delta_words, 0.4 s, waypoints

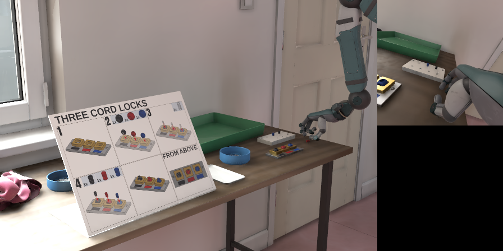R 435 550 1810, -44 89 -14, -53 -13 84, 8, tips 17 31 106, 18 63 108, 7 44 74. Base. Camera 563, 0 27 96, 100 0 0

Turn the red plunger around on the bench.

R left 4 down 3 near 2 tipnear 9 cw 10 tipleft 10 open 1t500499500i500500500m500500499 B500500500
